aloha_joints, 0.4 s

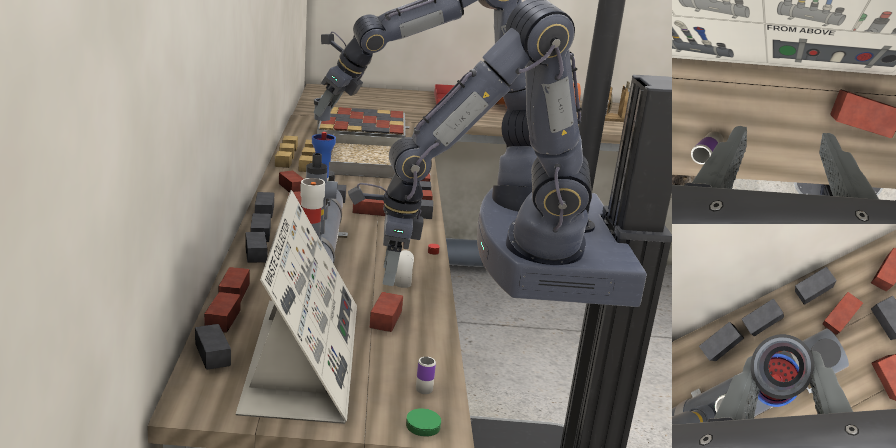R joints -38 25 -31 92 -31 46 48, 564 -202 348, 46 -19 -87, -39 -92 0, 38. L joints -4 17 -27 117 -15 36 -11, 386 338 183, 9 0 -100, 0 -100 0, 62. Torso joints 563. Base. Camera 415 1753 859, 5 -92 -38, -100 -7 5
[-0.073, 0.299, -0.471, 2.043, -0.260, 0.628, -0.189, 0.56, -0.666, 0.442, -0.536, 1.607, -0.543, 0.811, 0.837, 0.35, 0.563, 0.000, 0.000, 0.000]

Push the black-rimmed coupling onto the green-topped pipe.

[0.294, 0.370, -0.447, 1.928, -0.139, 0.615, -0.601, 0.60, -0.784, 0.571, -0.489, 1.634, -0.561, 0.754, 0.971, 0.26, 0.563, 0.000, 0.000, 0.000]
